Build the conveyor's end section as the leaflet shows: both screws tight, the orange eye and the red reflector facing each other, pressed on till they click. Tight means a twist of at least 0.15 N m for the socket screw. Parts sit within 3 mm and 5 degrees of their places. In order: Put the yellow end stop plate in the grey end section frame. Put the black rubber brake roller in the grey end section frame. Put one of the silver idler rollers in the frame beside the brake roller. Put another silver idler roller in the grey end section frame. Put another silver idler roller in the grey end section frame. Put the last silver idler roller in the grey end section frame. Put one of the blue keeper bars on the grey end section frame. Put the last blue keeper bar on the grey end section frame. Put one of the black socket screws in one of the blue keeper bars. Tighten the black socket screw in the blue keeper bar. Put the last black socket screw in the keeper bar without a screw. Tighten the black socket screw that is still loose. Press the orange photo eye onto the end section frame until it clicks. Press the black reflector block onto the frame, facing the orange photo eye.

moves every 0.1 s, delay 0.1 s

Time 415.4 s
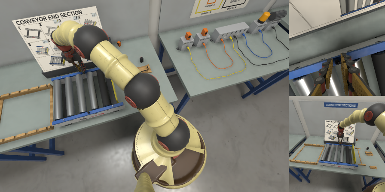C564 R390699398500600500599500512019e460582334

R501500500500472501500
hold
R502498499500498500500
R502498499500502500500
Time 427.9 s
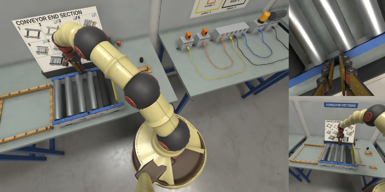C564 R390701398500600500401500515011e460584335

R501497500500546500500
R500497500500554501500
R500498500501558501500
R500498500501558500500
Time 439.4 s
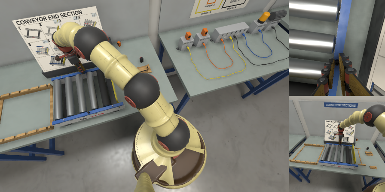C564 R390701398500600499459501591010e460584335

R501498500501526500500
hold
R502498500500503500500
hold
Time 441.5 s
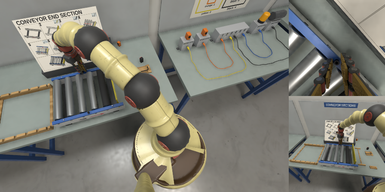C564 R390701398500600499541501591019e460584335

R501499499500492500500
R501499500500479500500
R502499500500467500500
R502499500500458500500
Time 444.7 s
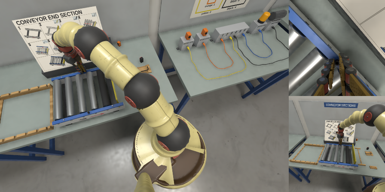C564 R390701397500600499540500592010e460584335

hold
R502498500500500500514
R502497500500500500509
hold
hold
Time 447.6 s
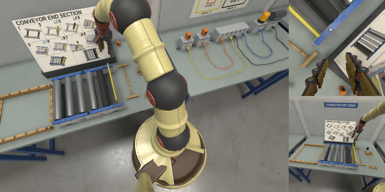C564 R436679426480597512408477533042e493560337

R529498517511463499500
R529498516512463499500
R528498516513463498500
R528498517514464498500
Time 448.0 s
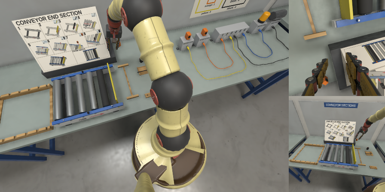C564 R448679433474595516405478477042e501560338

R528499518514464497500
R526500525514465497500
R522503534514468497500
R513507544511475497500
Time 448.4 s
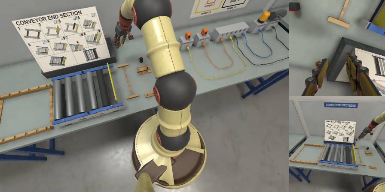C564 R459679443468593520429491430042e507562342

R504510551508483498500
R496512555505492499500
R490514553
R486520545501500500500
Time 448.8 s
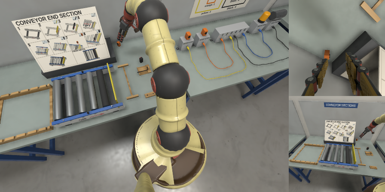C564 R460685465466592521446499416042e508575355

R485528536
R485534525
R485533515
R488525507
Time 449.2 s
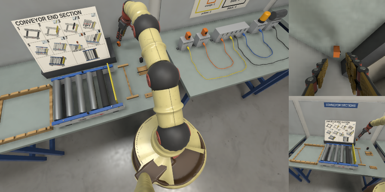C564 R454700480466592520447499416042e503600369

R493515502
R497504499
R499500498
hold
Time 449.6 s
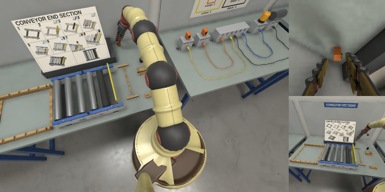C564 R452704481466591521446499416042e502604371

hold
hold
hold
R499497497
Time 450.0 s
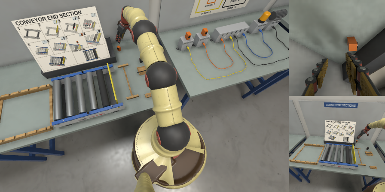C564 R452704481465591521446499416042e502604371

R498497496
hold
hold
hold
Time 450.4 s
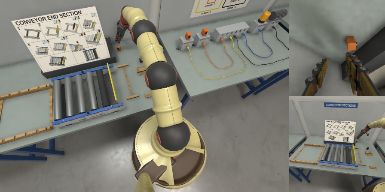C564 R451704481465591522446499416042e502603370

R500499493500500499497
R500500486499500497500
R499502477498499496500
R498505472497499495500
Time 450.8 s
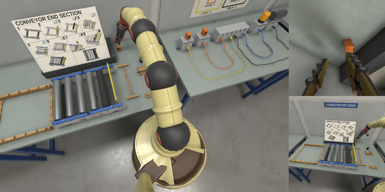C564 R451705478468592521446500416042e501602369

R497510475497499495500
R496515483497499496500
R495518493498500498500
R494520499
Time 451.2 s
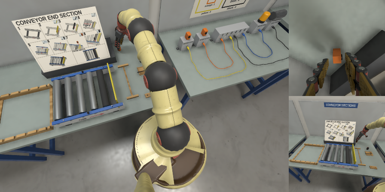C564 R450710470473595516447500415039e498599367

R495516501
R496509500
hold
R500498498
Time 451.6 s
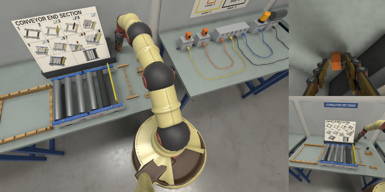C564 R448717470473595516447499415039e497605368

hold
R500499498500500500476
hold
hold
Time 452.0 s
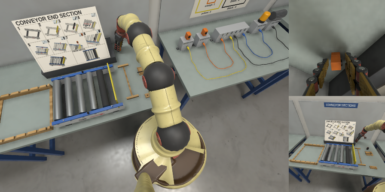C564 R448717470473595516447499415039e497605369

hold
hold
hold
hold
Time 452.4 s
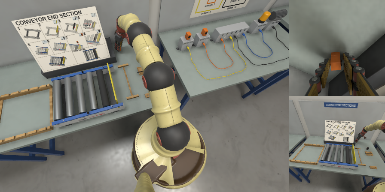C564 R448717470473595516447499415028e497605369

hold
hold
hold
hold
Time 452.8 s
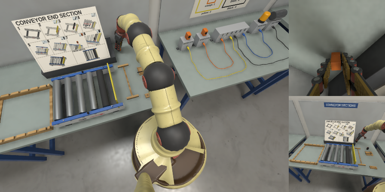C564 R448717470473595516447499415025e497605369

hold
R500491499
R501482498
R502468493
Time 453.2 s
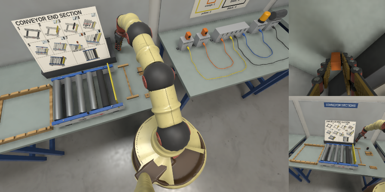C564 R448715470473595516447499415025e497604368

R505459486
R508453478
R511452472500500499500
R512453468
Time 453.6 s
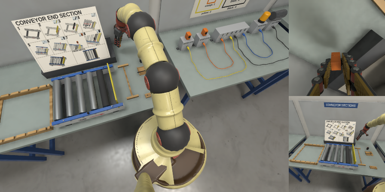C564 R450699464473595517447500415025e499590363

R510454467499499499500
R505459463498495499500
R498464460498490499500
R490474459498486498500
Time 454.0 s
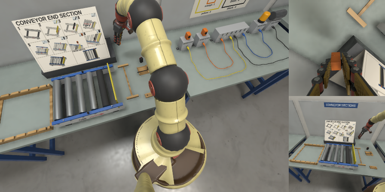C564 R453681450473595516450501413025e503571351

R484483461499483498500
R480493464499481498500
R478497467498481499500
R478499469498481500500
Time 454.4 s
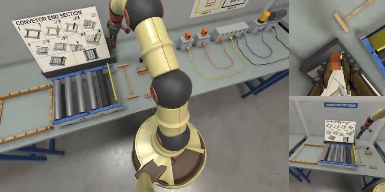C564 R447676435473596509473501404025e502563342

R478499469499481500500
R479498469500482501500
R479497468500482501500
R479498469499482501500
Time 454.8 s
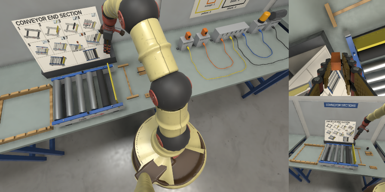C564 R437676422471596501500500400025e498561338

R479499470499482501500
R482502475499485502500
R486506479500488502500
R492516486500492501500
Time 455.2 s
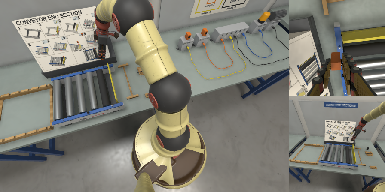C564 R429677411471595493523500403025e495561335

R496525492500495501500
R499524496
R501516499
hold
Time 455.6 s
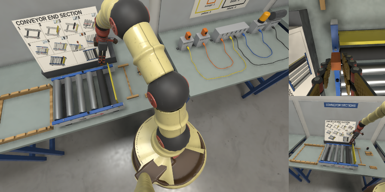C564 R427686408470595491530500404025e493564337

R502500498500500500500
hold
hold
hold
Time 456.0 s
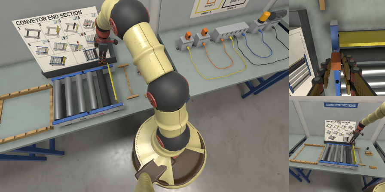C564 R427687408470595491530500404025e492565337

hold
R502498500
R502499501
hold
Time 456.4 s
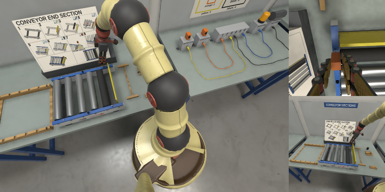C564 R427687408470595491530500404025e492565337

hold
hold
hold
R501503499
R502507499
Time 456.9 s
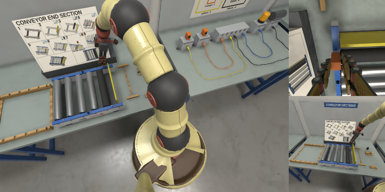C564 R427688409470595491530500404025e492565338

R502510499
R501509500500500501500
R501508499
R501506499
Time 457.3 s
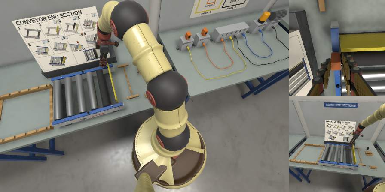C564 R427692409470595490530500404025e492567339

R501503499501500500500
hold
hold
hold
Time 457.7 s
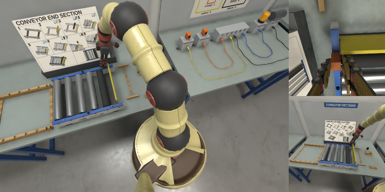C564 R427694408470595491530500405025e491568339

hold
R501500500
R501503500
R501505499
R501505499
R501503499
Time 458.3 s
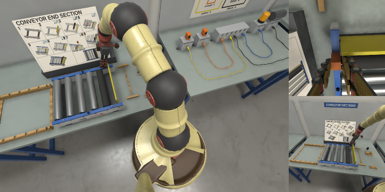C564 R427696409470595491530500405025e491569340

R502504500
hold
hold
R501500499
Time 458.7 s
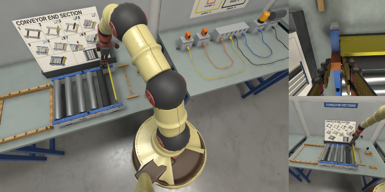C564 R427696409470595491530500405025e491570341

R501497499
R502496499
hold
hold
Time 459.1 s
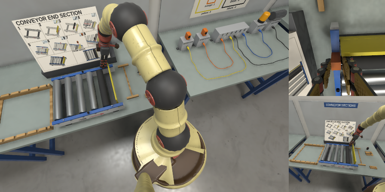C564 R427696408470595491530500405025e491569340

R502497500500500500515
R502498500500500500505
hold
hold
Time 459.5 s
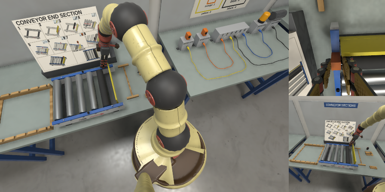C564 R428696408470595491530500405025e491569340

hold
hold
hold
hold
hold
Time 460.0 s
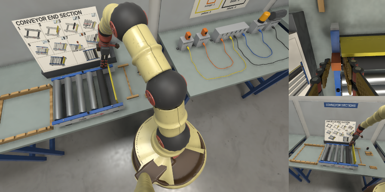C564 R428696409470595491530500405030e491569340

R501491499
R501482499
R504472500
R511467501500500500510
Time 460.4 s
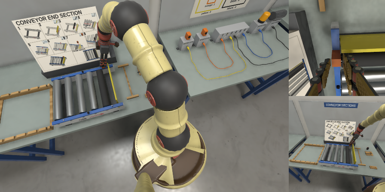C564 R428691408470595491530500404030e492568339

R524471504500501500500
R537481507500503500500
R548491511500510499500
R553496513500518498500
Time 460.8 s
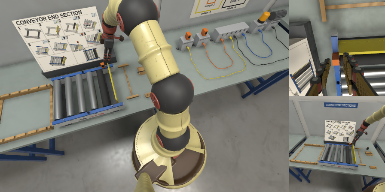C564 R439681411470595493526501403030e498561336

R555500512501524497500
R555501512501529498500
R555502512502532499500
R555503512502533500500
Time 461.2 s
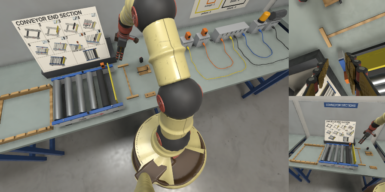C564 R462682417471596504489501401040e508556332

R555503512502533501500
R555503512502533502500
R554505513503533503500
R551508513503532505500
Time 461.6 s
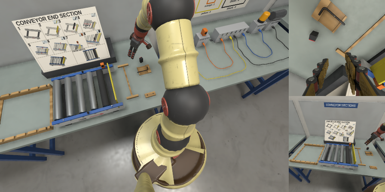C564 R487684423474594522439502421040e519552328

R542518515503528505500
R531529516503522504500
R515536515502514502500
R503535512501506501500
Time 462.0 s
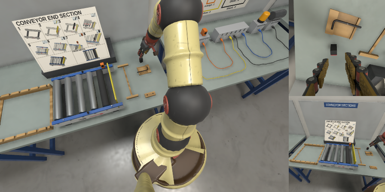C564 R500694430477592533418499443040e523556331

R497527507501502500500
R497516503
R497505499
hold
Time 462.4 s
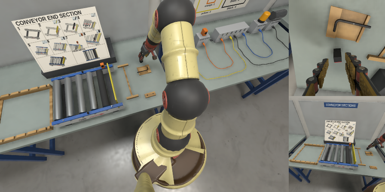C564 R500704432478591534416499446040e523563337

hold
R500499499
hold
hold
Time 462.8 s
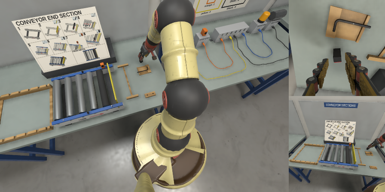C564 R500704433478591534416500446040e523564338

hold
R499498498
hold
hold
hold
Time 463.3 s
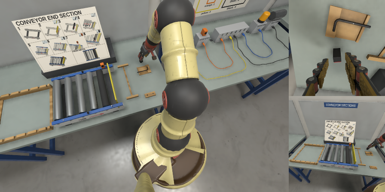C564 R500704433478591534416500446040e522564338

R498505501500498500500
R496513505500496500500
R495521508
R494523509500498500500
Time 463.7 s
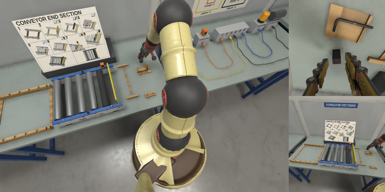C564 R499708435477591533418500443040e522566341

R494520506
R496513504
R498505501
hold
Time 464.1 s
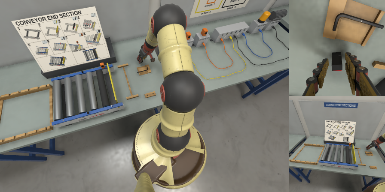C564 R497717437476592532419500442040e521574345

hold
R500498499501500500473
R500498499
hold
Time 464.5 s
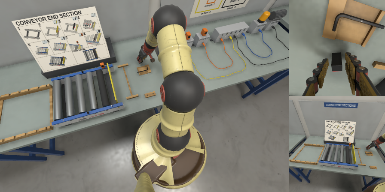C564 R497717437476591533418500442040e521574346

hold
hold
hold
hold
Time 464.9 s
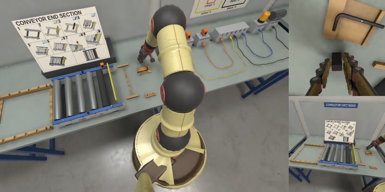C564 R497716437476591533419500442026e521574346

hold
hold
hold
hold
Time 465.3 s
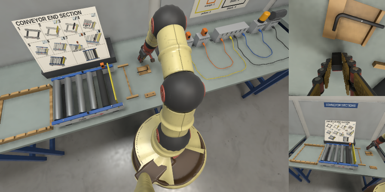C564 R497716437476591533419500442023e521574346

hold
R500491498
R500481498
R499465496
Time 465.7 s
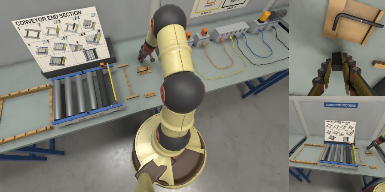C564 R497715437476591533419500442023e521574345

R498454493
R496445491
R494443488
R491445482499501500500
